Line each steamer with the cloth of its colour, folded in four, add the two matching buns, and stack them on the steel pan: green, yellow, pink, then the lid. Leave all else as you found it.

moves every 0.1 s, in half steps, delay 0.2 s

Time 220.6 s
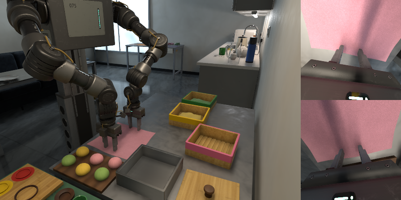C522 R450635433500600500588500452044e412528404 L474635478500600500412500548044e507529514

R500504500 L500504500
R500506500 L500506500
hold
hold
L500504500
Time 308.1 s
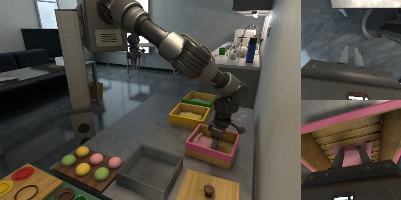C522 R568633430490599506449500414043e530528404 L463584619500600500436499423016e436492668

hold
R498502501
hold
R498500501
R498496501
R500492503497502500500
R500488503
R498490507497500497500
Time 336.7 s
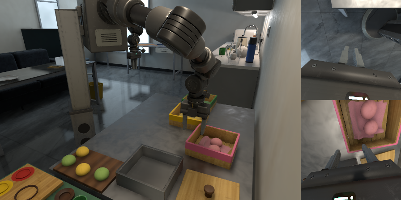C522 R537608426501600500587499450066e516503380 L463584619499600500436499423016e436492668

R394496468
R394498468500498500500
R394498468
R395500469501498502500
R397500468501496502500
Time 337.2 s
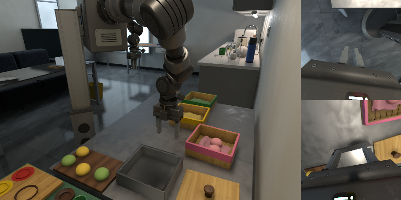C522 R509608417500600500587500451066e507492373 L463584619499600500436499423016e436492668

R397500468
R395500469502498499500
R394502468
R394502468
R397502468500498500500
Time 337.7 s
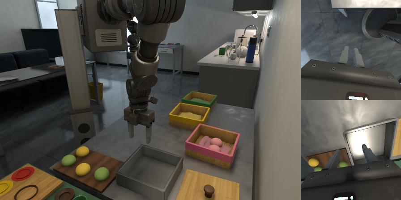C522 R481608408500600500588500453066e502488371 L463584619499600500436499423016e436492668

R399502468
R401504470
R404506470500498497500
R408508472e460574502
R408514472499498498500
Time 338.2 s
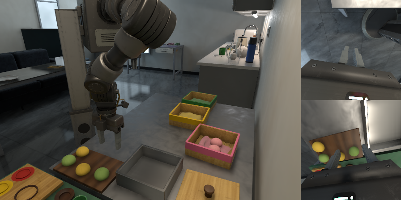C522 R454609400500600501589501455066e495502370 L463584619499600500436499423016e436492668

R416528476
R431552479500498500500
R453574487
R474582493
R492572496
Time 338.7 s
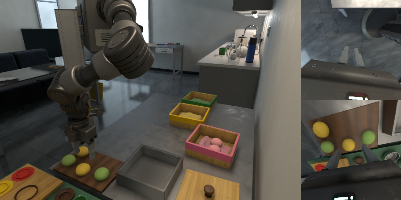C522 R433622393500600501590500457066e483521372 L463584619500600500436499423016e436492668

R502552499
R503534500
R501516502
R500506500
hold
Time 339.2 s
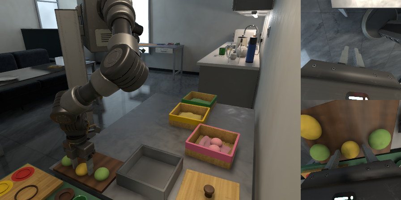C522 R432632393500600501590500456066e481528375 L463584619499600500436499423016e436492668

hold
R500500500498500501482
hold
R501500502500500500500
hold
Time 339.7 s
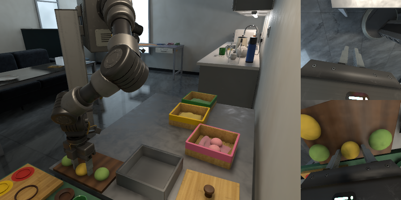C522 R432632393500600500590500456053e481528375 L463584619500600500436499423016e436492668

hold
hold
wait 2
R500490500
R500478500
R501460502
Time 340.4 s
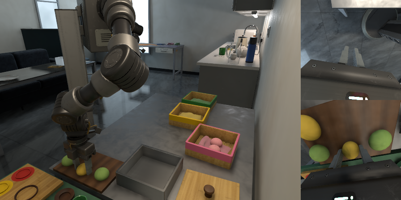C522 R433631393500600500590500456049e481528375 L463584619500600500436499423016e436492668

R505444506e512474490
R518426516
R537418532
R549434545
R559460553
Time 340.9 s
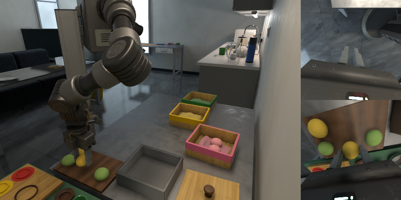C522 R435617396500600500590500456049e486518371 L463584619500600500436499423016e436492668

R566480559
R569490563
R574492566
R577494569
R579494572
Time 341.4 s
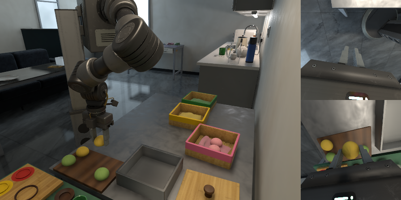C522 R452609411500600500590500457049e493512371 L463584619500600500436499423016e436492668

R577496572
R569496563
R559498553
R550498549
R546498547e569506537
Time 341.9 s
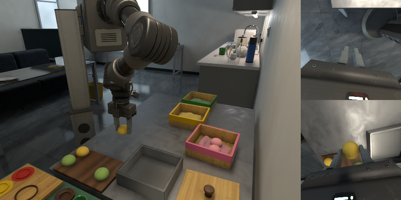C522 R471608429500600500590500456049e503510375 L463584619500600500436499423016e436492668

R547498545e583516551
R548500541e591524568
R551500544e602530587
R560500554
R575502563e615514631
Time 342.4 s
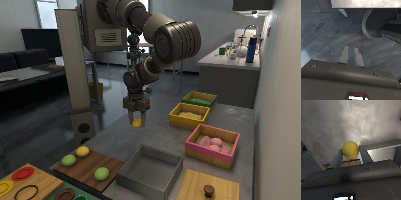C522 R484607441501600501590500456049e523514389 L463584619499600500436499423016e436492668

R581502568e590500617
R581502571
R579502572
R581502574
R579502575
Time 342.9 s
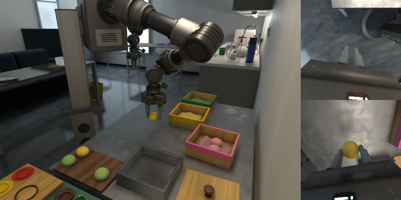C522 R507608461500600500590500456049e545513416 L463584619499600500436499423016e436492668

R582502575e533478566
R582502575499500498500
R582502575
R577502572
R576502567
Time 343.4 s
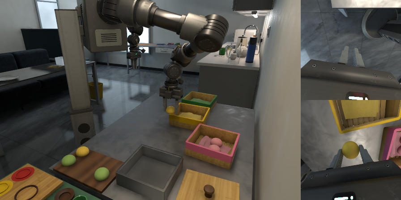C522 R529608481500600500590500456049e553509434 L463584619499600500436499423016e436492668

R574504566e514488555
R570508564
R569514563
R562528558
R549554545
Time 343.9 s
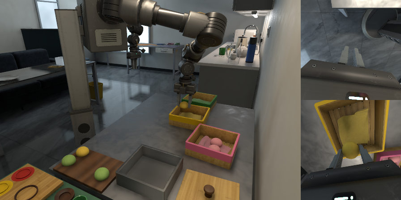C522 R546610497500600499590500456049e556507449 L463584619500600500436499423016e436492668

R535576531
R519576513e487546534
R507564505e488536523
R500544500
R499526498
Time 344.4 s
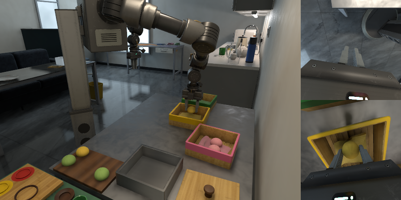C522 R556626506500600499590500456049e554518460 L463584619499600500436499423016e436492668

hold
R500504500
hold
hold
hold
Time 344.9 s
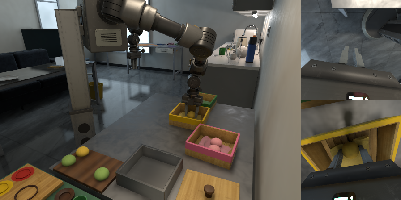C522 R556631506500600500590499456049e553520461 L463584619500600500436499423016e436492668

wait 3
R500502500
R500504500501500502500
R498504501
hold
R500502500
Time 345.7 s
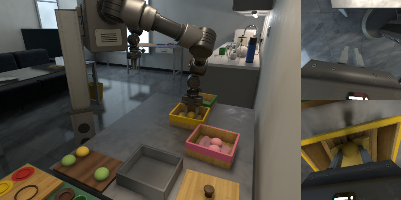C522 R557631506500600500590500456049e552521460 L463584619500600500436499423016e436492668

hold
hold
hold
hold
R499502498500500500519
hold
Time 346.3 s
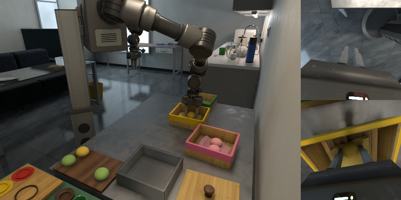C522 R557631506500600500590500456049e552521460 L463584619500600500436499423016e436492668

hold
R500500500
hold
hold
hold
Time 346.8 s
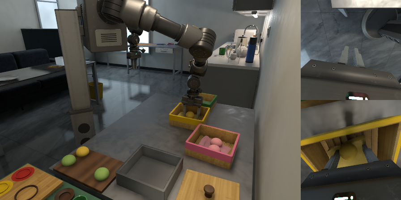C522 R556632506500600500590500456068e552521460 L463584619499600500436499423016e436492668

hold
R498490501
R498476501
R496456498
R492440494
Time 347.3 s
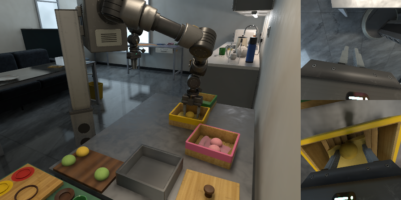C522 R556629506500600500590500456068e553519460 L463584619499600500436499423016e436492668

R483428470
R473426445e512446436
R461446426
R452470418
R445488413
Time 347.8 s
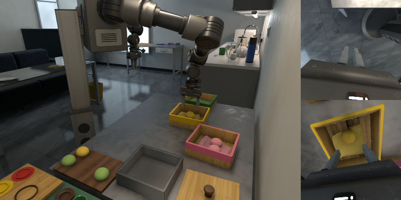C522 R551612497500600501590500456068e556508446 L463584619499600500436499423016e436492668

R441494411
R438496411e477494418
R437496410
R438498411
R434500412
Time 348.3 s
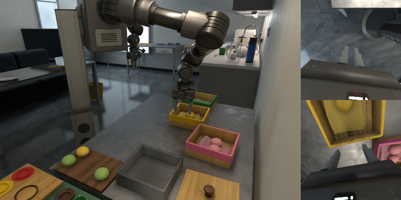C522 R535610473500600500590500456068e550507423 L463584619499600500436499423016e436492668

R431500415
R430500420
R427500423e447496425
R424500425
R423500428
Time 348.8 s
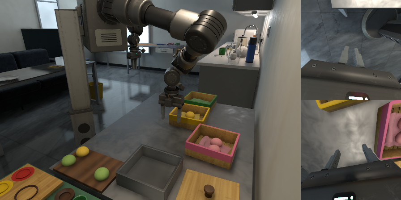C522 R517610451500600500590500456068e537507401 L463584619499600500436499423016e436492668

R422500429
R420500434
R414500436
R410500440
R406500445
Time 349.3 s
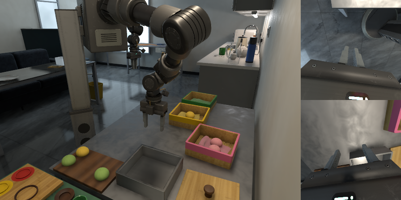C522 R496610432500600500590500456068e518504381 L463584619499600500436499423016e436492668

R407500455
R405500459
R407500465
R406500470
R403502479
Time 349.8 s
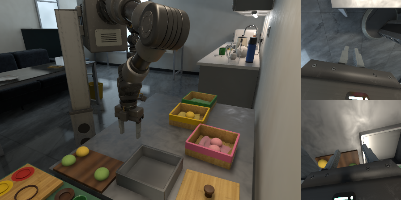C522 R471610420499600500590501456068e505505374 L463584619500600500436499423016e436492668

R398504485
R394506496e409592505
R390508504e385574501
R391512512e373556500
R397518516e374540504
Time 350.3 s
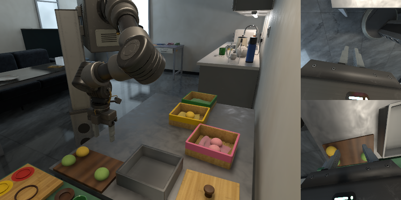C522 R444611416499600500590501457068e486526375 L463584619499600500436499423016e436492668

R413538519499500498500e393530505
R433562519e416524511
R459574513e452522514
R484572505e486522514
R498556501
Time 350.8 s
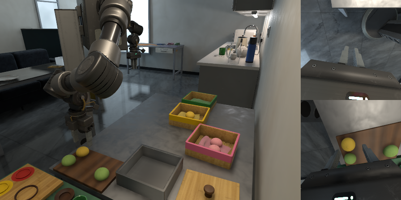C522 R423623420501600500590499457068e461534377 L463584619500600500436499423016e436492668

R501538502
R500518500
hold
R500500500
hold
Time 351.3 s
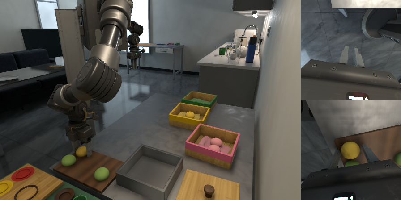C522 R422632420500600500590499457068e462537379 L463584619499600500436499423016e436492668

R500500500500500500480
R500500500
hold
hold
R500500500500500500493
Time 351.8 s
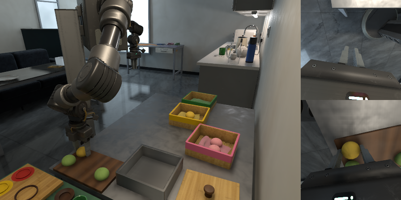C522 R423632420500600500590499457052e462537379 L463584619499600500436499423016e436492668

hold
hold
R500500500500500500490
hold
R500500500500500500503
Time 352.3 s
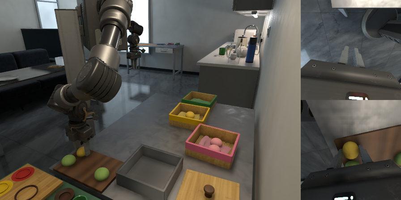C522 R423632420500600500590499457045e462537379 L463584619500600500436499423016e436492668

hold
hold
R500490500
R500480500
R502464499500500500497
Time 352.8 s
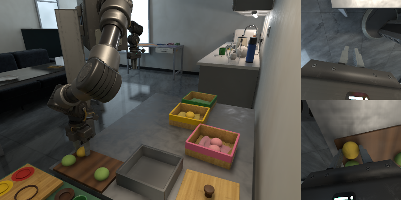C522 R423631420500600500590500457048e462537379 L463584619499600500436499423016e436492668

R506448498500500500509
R522430492
R541422487500500500490e508434465
R564434484e528422462
R584456483e562436475
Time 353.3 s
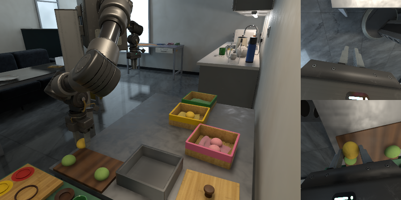C522 R427616419500600499590500456047e463527373 L463584619500600500436499423016e436492668

R601474485502500499503
R609486488
R613494496
R612496504
R607496514
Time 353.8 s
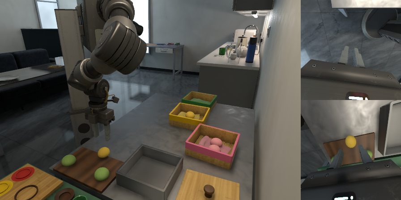C522 R453609416500600500590500457048e486511369 L463584619499600500436499423016e436492668

R603498522
R602500530
R600500534
R597500540
R595500544
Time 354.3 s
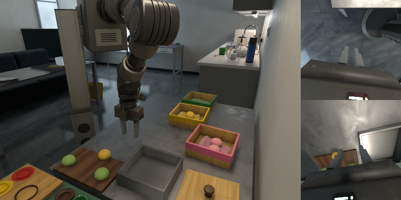C522 R481609423501600500590499457048e502499372 L463584619500600500436499423016e436492668

R590500553
R588502560
R586502567
R585502573e559570560
R583502577e567560569
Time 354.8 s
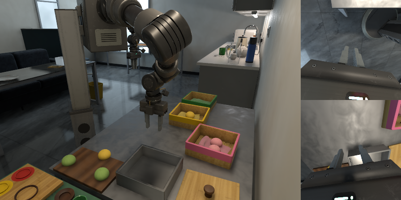C522 R505609437500600500590500456048e511512380 L463584619500600500436499423016e436492668

R580500579e572546578
R574500584e578530583
R569500585e580514589
R566502588e580500592
R564504592e578490596
